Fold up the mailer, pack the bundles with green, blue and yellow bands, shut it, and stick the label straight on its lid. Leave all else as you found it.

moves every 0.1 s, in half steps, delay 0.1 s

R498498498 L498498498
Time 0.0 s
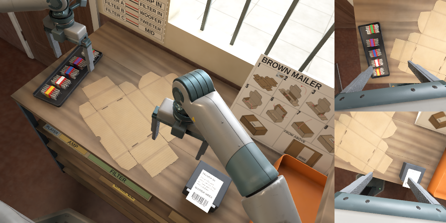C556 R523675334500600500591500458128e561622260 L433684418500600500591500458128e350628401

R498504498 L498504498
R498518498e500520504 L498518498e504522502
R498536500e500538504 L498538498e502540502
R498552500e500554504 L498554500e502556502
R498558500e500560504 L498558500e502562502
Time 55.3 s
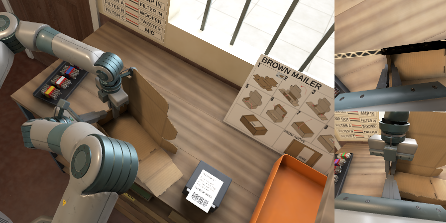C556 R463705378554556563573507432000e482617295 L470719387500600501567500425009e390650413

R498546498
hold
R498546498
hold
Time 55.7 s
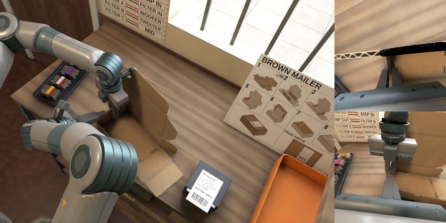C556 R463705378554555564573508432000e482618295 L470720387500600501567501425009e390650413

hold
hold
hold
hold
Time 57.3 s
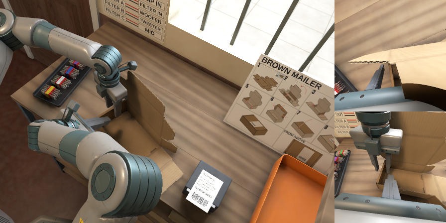C556 R468700366544568559573511433000e496612280 L470710386501600501566500425044e389646412

R543506388479478574500e684574316 L522472454524500476500
R533508384481480574500 L528492448530500470510
R519518374481482570500 L528508448532500466500
R499530362481488562500 L528520454532500462510
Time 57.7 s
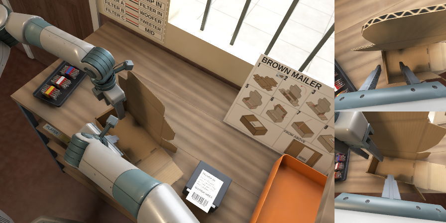C556 R476701348511584553573530438000e524619253 L473704381512599511566501425067e389640410

R487562372484492552500e585602381 L526530460532500462500
R483596398490494540500e565602417 L524536466534502462503
R487598434494496526500e550592452 L524552474528502466500
R494572466e530562478 L530580486518502474500
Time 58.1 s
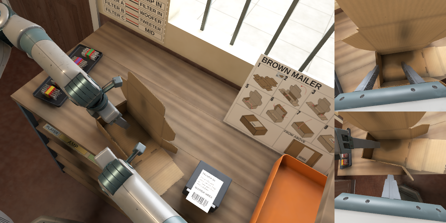C556 R475708329483587547565546439000e539634232 L477706375531590530567502425081e391639409

R498536486 L532606496506502482500
L532628500e530580520
R506502506 L506504504498500502500e500500500 B500500500
L502498510492500502500
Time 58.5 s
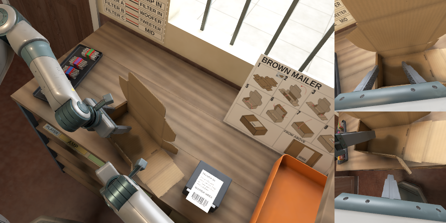C556 R473716324477586546563549440000e542642230 L478708373538579547568511427082e400638406

L488430508498500496504
R488488492502500498500
hold
hold
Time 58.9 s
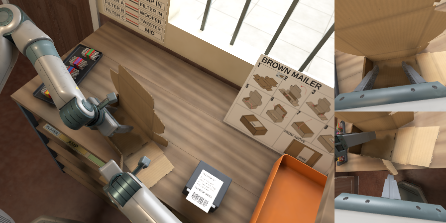C556 R475716325477586545563549439000e542641230 L479708375538581545567509427084e398638407

R498502504 L498514508496500498500
R492502508 L488530518492500496496
R486500510 L480542524488502494500
R484500514 L478548526486502492500
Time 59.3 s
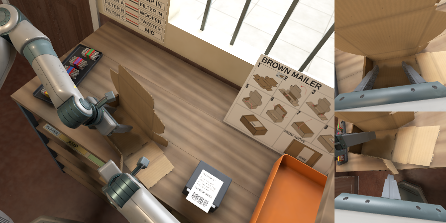C556 R474717326477586546563549439000e542641231 L478710376539582543567507426081e395639408

R484502514 L484550522
R484502514 L490548514492502496500
R484502512 L494546506
R484500512 L498542500
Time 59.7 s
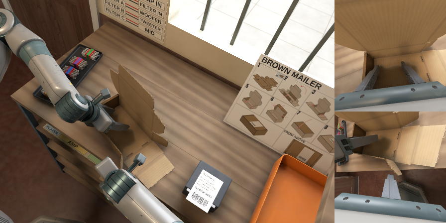C556 R472717328477586545563549439000e541641234 L475717380542583538567500425080e388647412

R484500512 L498530500
R484500516 L498520502
R486502536500502500500 L502520524498504500500e478514506
R487502562500508500500 L506520550498508502500
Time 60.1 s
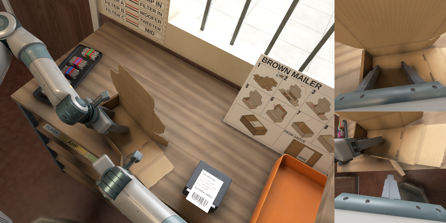C556 R470717330477586546563549439000e540640238 L475721380543582538566500425080e387650413

R487500582500512500500e475494574 L511520578498514502500
R485500594500514500500e469492582 L511520594498516500500
R485500596500516500500e465492584 L511520600498516500500
R485498596502516500500e463494582 L511520600498516500500
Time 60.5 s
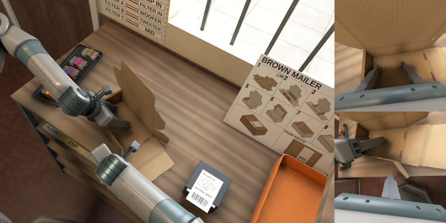C556 R468717340479586546560549436000e537640248 L477721388544583535562500421079e380652415

R487498596502516500500e461496580 L513520600498516500500
R487498594502516500500 L511520596498514500500
R491500572 L509520576498510500500
L506520550
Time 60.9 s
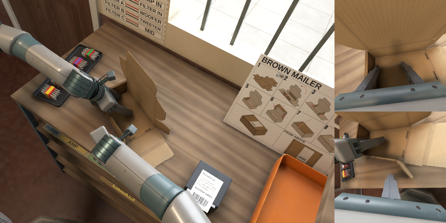C556 R466717355483586548554549432000e531639261 L479721402547583531555500417079e370655416

L502520526498504500500
R500498504 L502520512
hold
hold
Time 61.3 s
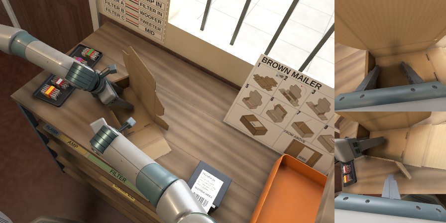C556 R465717361484586549552549430000e529639265 L479721407548583530553500415079e368656416

hold
hold
R500500502
hold
hold
R500500502
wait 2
R530506498
R558510493498502500500
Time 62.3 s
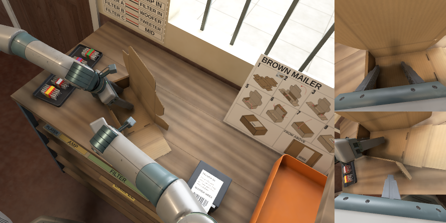C556 R465717361484586549552549430000e529639266 L479721407548582530553500415079e368656416

R580510481
R584506467
R588502463
R592500469e537518430
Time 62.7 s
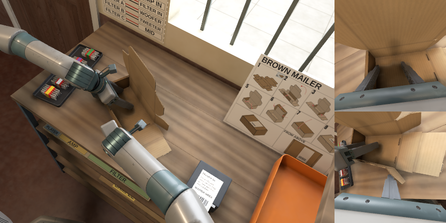C556 R474718359485586549552549430000e533642259 L479721407548582530553500415079e367656416

R592500493e528520450
R586500521498500502500e518526478
R567502555494500508500e504534518
R543500580490500516500
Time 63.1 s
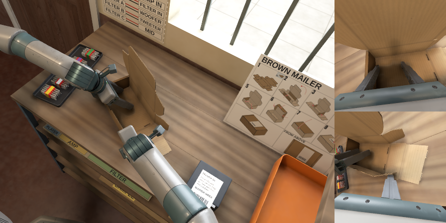C556 R488718356484586548552549430000e538645251 L479721407548582530553500415079e367657416

R511500590486500524500
R481500586484500528500
R455500572482500528500
R435500557482500528500
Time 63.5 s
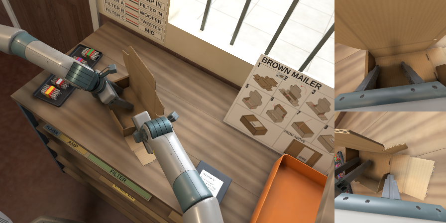C556 R492718368475587542546549426000e537652260 L479721407548582530553500415079e367656416

R422498535
R424500515494502512500
R442498503
R474498498
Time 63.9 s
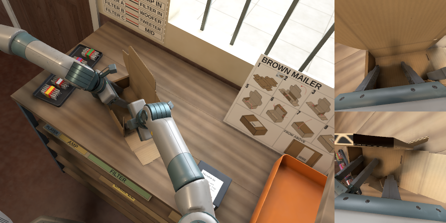C556 R482719375464586536540549423000e532656271 L479721407548582530553500415079e368656416

R530498500504500494500
R574498499510498488500e516496472
R608494495516500478500
R618492485520500474500
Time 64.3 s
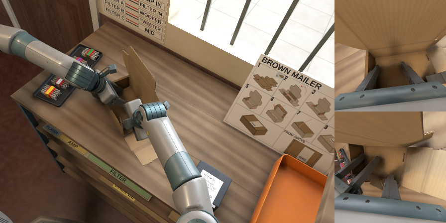C556 R482718376466586537541549423000e532655270 L479721407548582530553500415079e367656416

R614494459518500478500
R613494435512500486500
R617496423506500498500
R625498429502500506500
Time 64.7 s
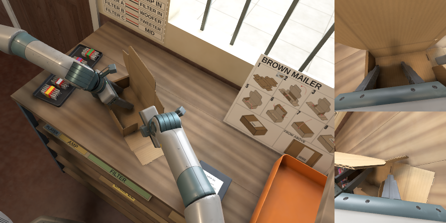C556 R500717371476586545547551428000e538654258 L479721407548582530553500415079e367657416

R632500451496500508500e529536440
R638502479494500508500e514532478
R628502521500500508500
R613502559508500508500
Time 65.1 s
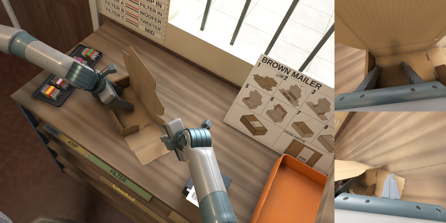C556 R520717362473585545545553428000e543659247 L479721407548582530553500415079e367657416

R579502591520500514500
R541500608530500518500
R499502614536502522500
R465502614534502520500
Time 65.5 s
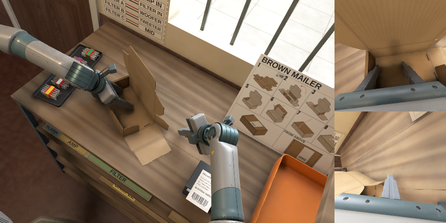C556 R534717373467580551542561432000e542667255 L479721407548582530553500415079e367656416

R433502613524502514500
R413500605e463522572
R419500571
R436500529
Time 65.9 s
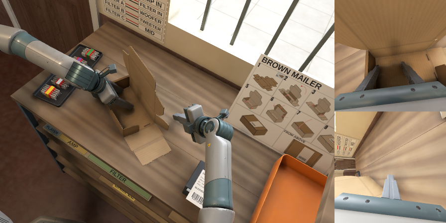C556 R527717390461568562536573442000e538676265 L479721407548582530553500415079e367656416

R458506484
R472508454502500500500e526498450
R485506434504500496500e535492426
R495504422508500492500e539484414
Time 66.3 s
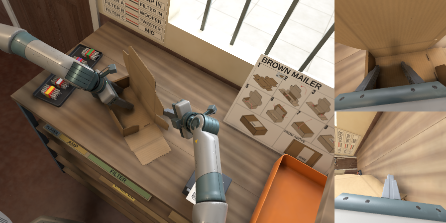C556 R519718391461568563536574442000e538675264 L479721407548582530553500415079e368656416

R489500406510500482500e541472396
R475500396510500474500e537456388
R453500402510500468500e525436406
R431500423508500468500e509422438
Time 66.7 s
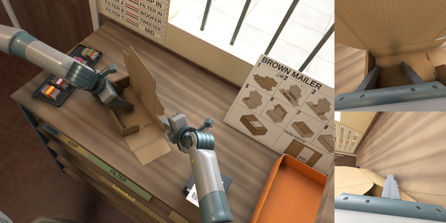C556 R517718378467568566541573446000e544671249 L479721407548582530553500415079e367657416

R414500461504500470500
R404500497502500476500
R410500533500500484500
R429500557
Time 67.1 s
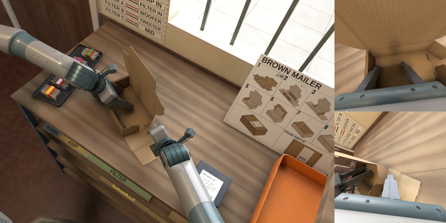C556 R506718370480570569553567448000e544659244 L479721407548582530553500415079e367657416

R455500572e467488582
R479500582e469502578
R503498580
R517498570
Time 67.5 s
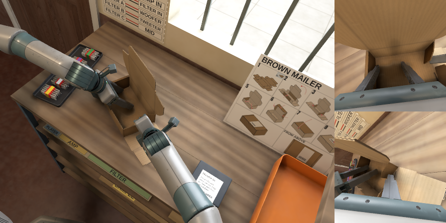C556 R497718379482571568555565447000e539655256 L479721407548582530553500415079e367656416

R518498548
R512496522
R496472484498502500500
R484446454494502502500
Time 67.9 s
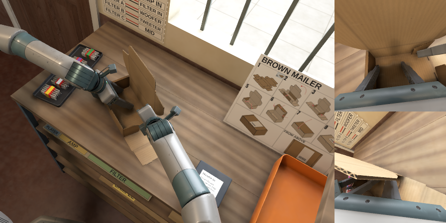C556 R499718388482571568555565447000e537657262 L479721407548582530553500415079e367656416

R481428442482504504500
R489430442468504508510
R501444442458504508507
R515462432452504504504
